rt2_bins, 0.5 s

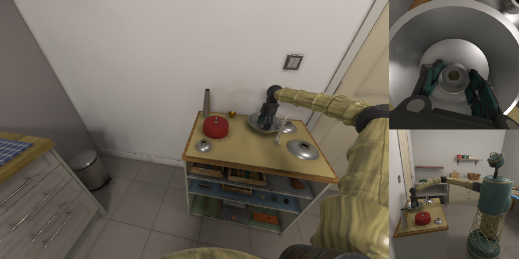R 735 -792 30, 0 0 -100, -99 17 0, 59. Base. Camera 131 -53 631, 74 -28 -61, -36 -93 -1

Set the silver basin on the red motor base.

0 128 129 135 128 128 128 141 128 128 128
